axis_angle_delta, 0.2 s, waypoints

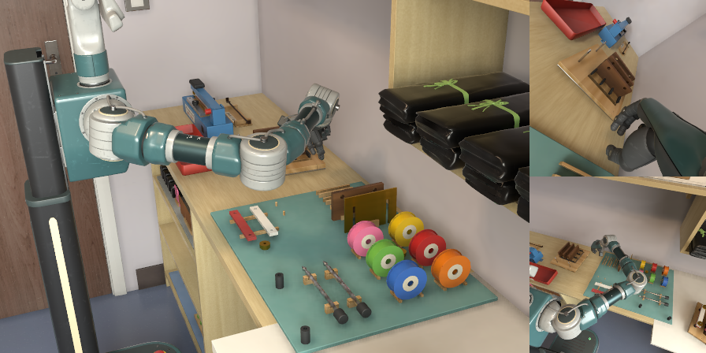R 607 -29 112, 25 5 -97, 4 100 6, 22, tips 15 28 124, 23 65 125, 6 65 125, -10 40 66, -21 39 59. Base. Camera -57 -1569 833, 28 86 -43, 94 -33 -4

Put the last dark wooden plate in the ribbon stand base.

position: 0.5 -5.0 0.0; rotation: -0.39 -0.02 0.92 1.1; gripper: 2.2; thumb: 0.0 0.1 0.0; index: 0.0 0.0 0.0; middle: 0.0 -0.1 0.0; ring: 0.0 0.0 0.0; little: 0.0 0.0 0.0
base: 0.0 0.0 0.0
